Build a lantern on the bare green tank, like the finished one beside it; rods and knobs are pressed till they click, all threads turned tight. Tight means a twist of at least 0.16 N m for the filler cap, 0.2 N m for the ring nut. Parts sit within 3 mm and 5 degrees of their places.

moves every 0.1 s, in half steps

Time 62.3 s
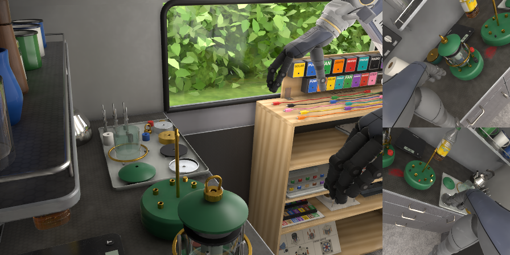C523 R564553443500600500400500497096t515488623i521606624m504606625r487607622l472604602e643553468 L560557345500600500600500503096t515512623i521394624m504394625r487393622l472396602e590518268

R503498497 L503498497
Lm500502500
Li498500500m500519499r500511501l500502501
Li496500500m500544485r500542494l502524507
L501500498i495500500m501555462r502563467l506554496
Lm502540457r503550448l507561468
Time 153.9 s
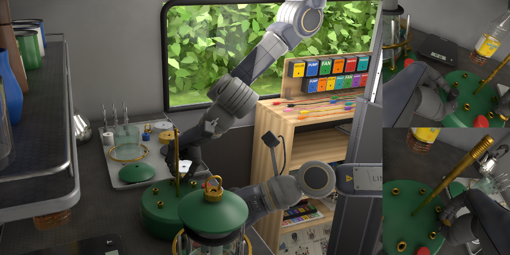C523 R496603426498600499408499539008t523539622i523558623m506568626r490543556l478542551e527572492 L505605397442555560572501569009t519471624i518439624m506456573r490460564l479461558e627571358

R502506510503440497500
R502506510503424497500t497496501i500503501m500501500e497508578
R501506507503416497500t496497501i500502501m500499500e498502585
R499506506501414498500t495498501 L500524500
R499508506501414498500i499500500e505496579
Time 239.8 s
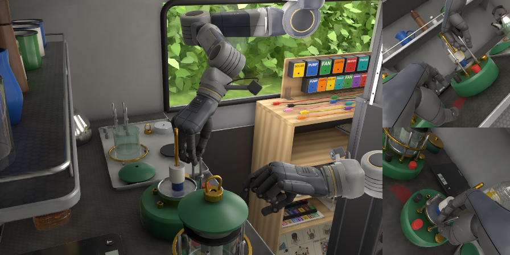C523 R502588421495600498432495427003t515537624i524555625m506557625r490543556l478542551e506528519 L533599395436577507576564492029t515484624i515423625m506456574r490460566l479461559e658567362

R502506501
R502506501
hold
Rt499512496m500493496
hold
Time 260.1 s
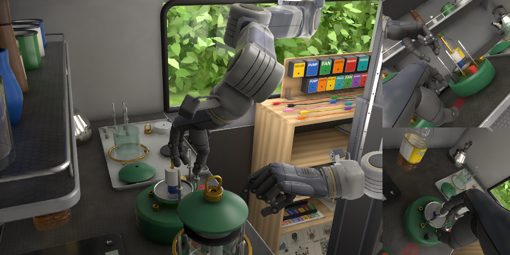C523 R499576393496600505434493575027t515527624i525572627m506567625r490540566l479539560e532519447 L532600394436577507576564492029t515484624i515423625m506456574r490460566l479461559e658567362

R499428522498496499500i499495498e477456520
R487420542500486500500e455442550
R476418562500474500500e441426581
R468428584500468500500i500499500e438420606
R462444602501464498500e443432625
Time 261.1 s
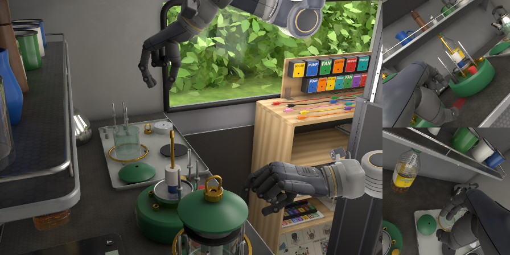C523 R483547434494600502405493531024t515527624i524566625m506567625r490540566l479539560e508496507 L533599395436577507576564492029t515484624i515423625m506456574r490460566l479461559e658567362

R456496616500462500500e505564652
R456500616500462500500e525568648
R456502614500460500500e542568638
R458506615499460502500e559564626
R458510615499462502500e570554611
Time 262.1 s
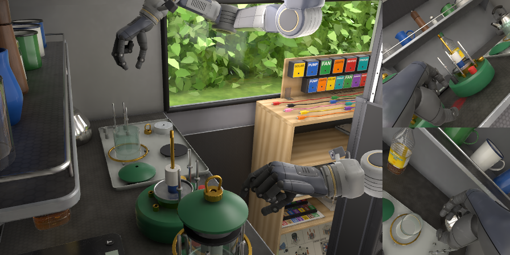C523 R456552499495600496411493454024t515527624i524566625m506567625r490540566l479539560e535528566 L533599395436577507576564492029t515484624i515423625m506456574r490460566l479461559e658567362

R460532607501460503500
R462546602501466503500
R468560589502476501500
R482580553502488501500e503536493
R496596518e512548492
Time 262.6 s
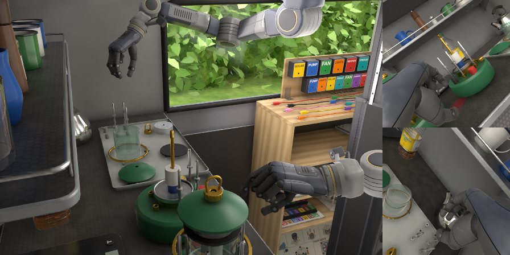C523 R446568524495600494426492433024t515527624i524566625m506567625r490540566l479539560e538539565 L533599395436577507576564492029t515484624i515423625m506456574r490460566l479461559e658567362

R504594502502498501500e513548491
R505580498e511540490
R503562499e508528493
R503544499e505522494
R503524499
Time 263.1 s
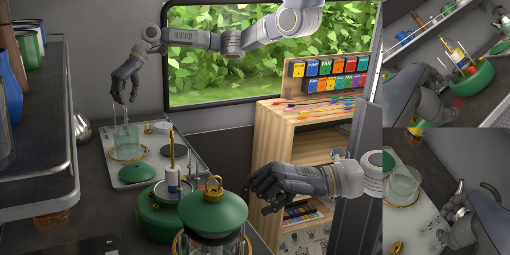C523 R446589524495600495427493432024t515527624i524566625m506567625r490540566l479539560e541550563 L533599395436577507576564492029t515484624i515423625m506456574r490460566l479461559e658567362

hold
hold
hold
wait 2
R504496495
hold
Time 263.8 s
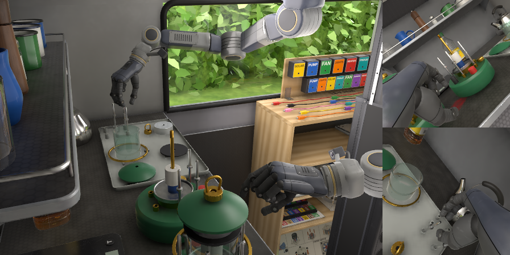C523 R446589524495600495427493432024t515527624i524566625m506567625r490540566l479539560e541550563 L533599395436577507576564492029t515484624i515423625m506456574r490460566l479461559e658567362

hold
hold
R501530498
R497558497499500502500
R499560497
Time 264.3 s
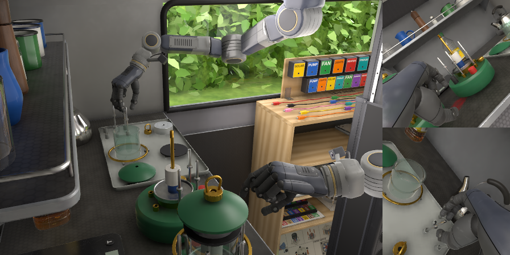C523 R446594523495600495427493432024t515527624i524566625m506567625r490540566l479539560e541554561 L533599395436577507576564492029t515484624i515423625m506456574r490460566l479461559e658567362

R500546500
R502530501
R503514499
R503504499
hold
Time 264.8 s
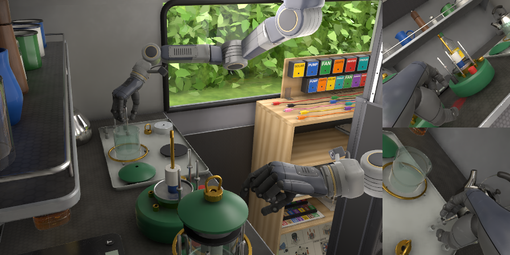C523 R446604523494600494427492432024t515527624i524566625m506567625r490540566l479539560e542558559 L533599395436577507576564492029t515484624i515423625m506456574r490460566l479461559e658567362

hold
Rt500504500i500496500m500496500
Ri500495500m500495500
Rt500504500i500495500m500495500
Rt500504500i500495500m500495500
Rt500504500i500495500m500495500
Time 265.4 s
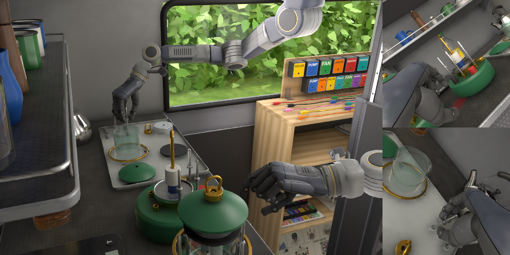C523 R445604523494600494427492432013t515532624i524560625m506561625r490540566l479539560e541558559 L533599395436577507576564492029t515484624i515423625m506456574r490460566l479461559e658567362

Rt500504500i500495500m500495500
Rt500504500i500494500m500495500
Rt500499500i500494500m500495500
Rt500503499i499498499m500498499
Rt501510497i499497498m500497498r500500498l500500498
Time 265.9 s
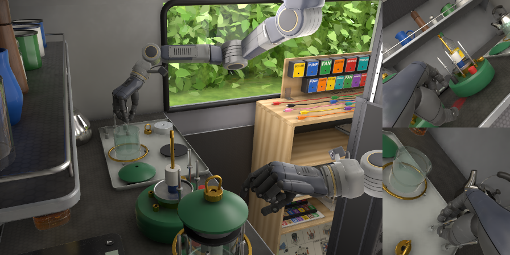C523 R445604523494600494427492432007t515533625i524554626m506555626r490540566l479539560e541558559 L533599395436577507576564492029t515484624i515423625m506456574r490460566l479461559e658567362

Rt502517495i498496498m500496497r500500497
Ri499494498m499495497r500500497l501500497
Ri498492497m499493497r500500497
Rr500500497l501501497
Rr500500497
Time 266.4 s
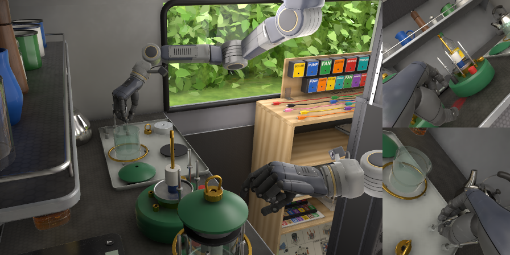C523 R445604523494600494427492432003t516537624i524555626m506555625r490540562l479539556e541558559 L533599395436577507576564492029t515484624i515423625m506456574r490460566l479461559e658567362

Rt501513495r500500497l500500498
Rr500500497l500500498
hold
R504490500e499490506
R504482500r499501499l500501498
R502476501
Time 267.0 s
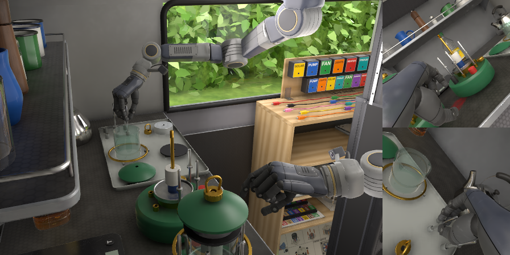C523 R446602523494600495427492432003t515536624i524555626m506555625r490540558l479540552e542556560 L533599395436577507576564492029t515484624i515423625m506456574r490460566l479461559e658567362

R503474499
R503482499t500513496r500501499l500501499
hold
hold
Rr500502499
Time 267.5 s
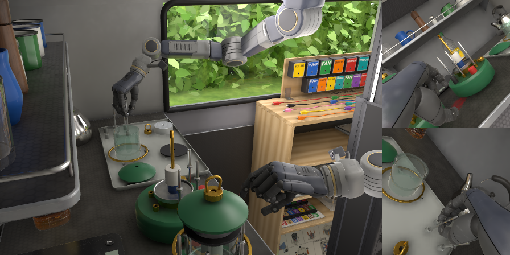C523 R446599523494600494427492432004t515536624i524555626m506555625r490541557l478541551e541555561 L533599395436577507576564492029t515484624i515423625m506456574r490460566l479461559e658567362

R503494497
R504472482
R503446464502496501500
R509428442502488501500
R514420427500480500500e468460498
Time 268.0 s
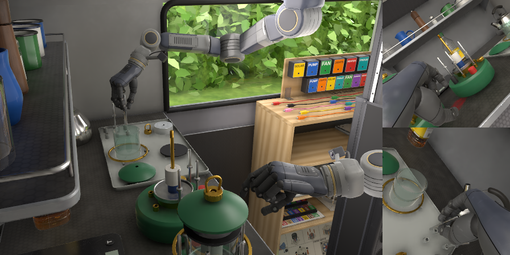C523 R446591518494600495429492430004t515536624i524555626m506555625r490543556l478541551e539551561 L533599395436577507576564492029t515484624i515423625m506456574r490460566l479461559e658567362

R516420417500472500500e462458491
R519428410500470500500e458466481
R522438404498470499500e456468476
R526446400498468499500e456470471
R529454394500468500500
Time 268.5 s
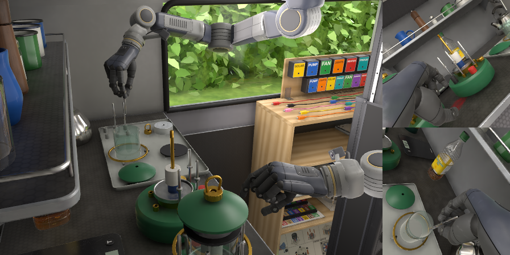C523 R452570490496600493453492412004t515536624i524555626m506555625r490543556l478541551e527541556 L533599395436577507576564492029t515484624i515423625m506456574r490460566l479461559e658567362

R531462393500468500500
R534472392500468500500e456484451
R535480391500468500500e457486445
R536488389500470500500e458488439
R535494391498470499500e462492434
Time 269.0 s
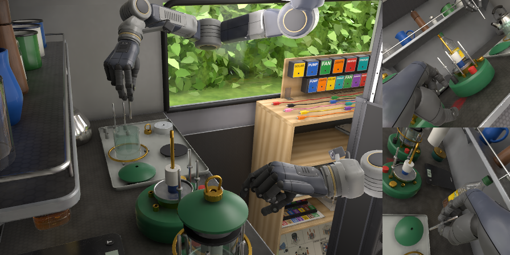C523 R460564463498600493479493403004t515536624i524555626m506555625r490543556l478541551e515536542 L533599395436577507576564492029t515484624i515423625m506456574r490460566l479461559e658567362

R537502390498468499500e463496426
R537508390499468502500e468498421
R538514392499470502500e472502417
R538520394500470500500e476498412
R538528394500468500500e484504405
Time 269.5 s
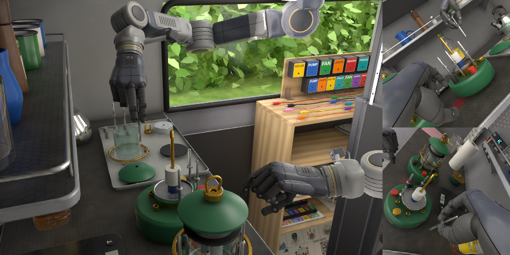C523 R471567429501600493512493401004t515536624i524555626m506555625r490543556l478541551e507536519 L533599395436577507576564492029t515484624i515423625m506456574r490460566l479461559e658567362

R536532398499470502500e490502403
R533540405497472501500
R528544414498476499500
R521546430500484500500
R514544449499492502500
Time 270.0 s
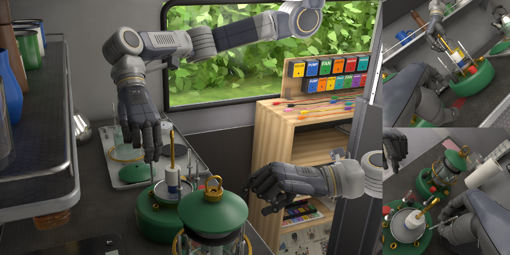C523 R479579403503600493536493407004t515536624i524555626m506555625r490543556l478541551e507538494 L533599394436577507576564492029t515484624i515423625m506456574r490460566l479461559e658567362

R508542473499496502500
R503536493
R502520501
hold
hold
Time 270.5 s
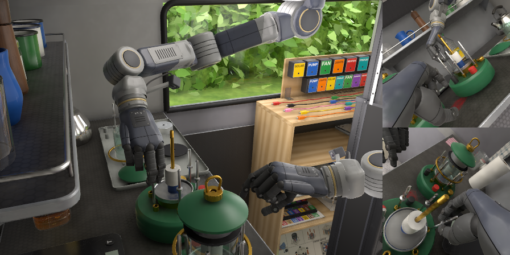C523 R480586399503600493538493408004t515536624i524555626m506555625r490543556l478541551e509541489 L533599395436577507576564492029t515484624i515423625m506456574r490460566l479461559e658567362

hold
hold
hold
R500498504
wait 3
R504500502
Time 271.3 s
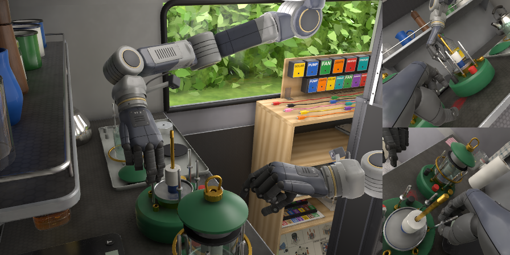C523 R480586399503600493537493408004t515536624i524555626m506555625r490543556l478541551e509541489 L533599395436577507576564492029t515484624i515423625m506456574r490460566l479461559e658567362

R505502502
R507502503
R505500502501500503500
R504502502
R504506502500500500500
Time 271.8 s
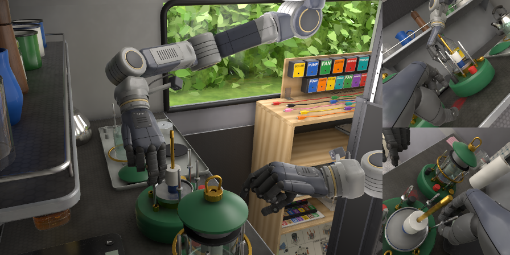C523 R481587399501600494537493408004t515536624i524555626m506555625r490543556l478541551e509541490 L533599395436577507576564492029t515484624i515423625m506456574r490460566l479461559e658567362

R503506503
R501504503
R501504503
R504504502
R504504502
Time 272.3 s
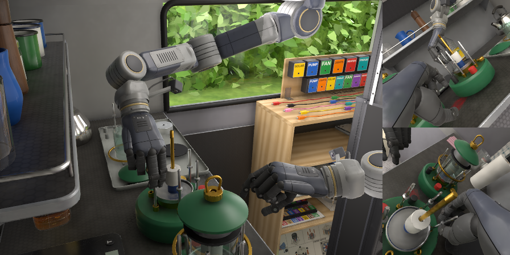C523 R481589399502600494537493407004t515536624i524555626m506555625r490543556l478541551e509542490 L533599395436577507576564492029t515484624i515423625m506456574r490460566l479461559e658567362

R501504503e499494497
R501502503
hold
hold
R502500501500498500500t501507498i499496499m500497499
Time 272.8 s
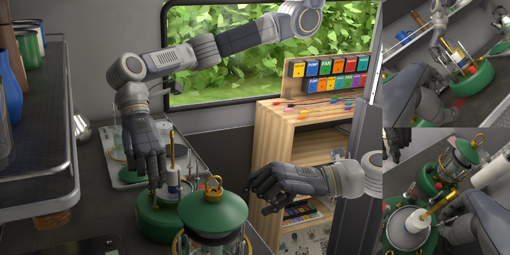C523 R481590399502600494538493408004t515536624i524555626m506555625r490543556l478541551e509542490 L533599395436577507576564492029t515484624i515423625m506456574r490460566l479461559e658567362

R502500501500496500500t499500500i500499500m500499500
R501498503500500500500t500499500i500501500m500501500
R503496503500504500500t500497500i500503500m500503500
R503486503t500497500i500504500m500504500
R501470503t500493500i500510500m500509500r500499502l500499501
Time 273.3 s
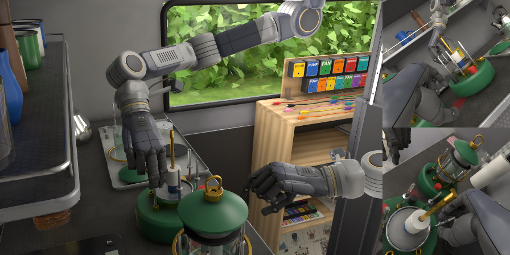C523 R481589399502600494537493407010t515533624i524558626m506558626r490543556l478541551e509541490 L533599395436577507576564492029t515484624i515423625m506456574r490460566l479461559e658567362

R502456501m500508500r500497503l501498505
R503450503r500498506l500499504
R497452507r500499504l500499503
R492462512l500499504
R483476518501500498500r500500502l501499504
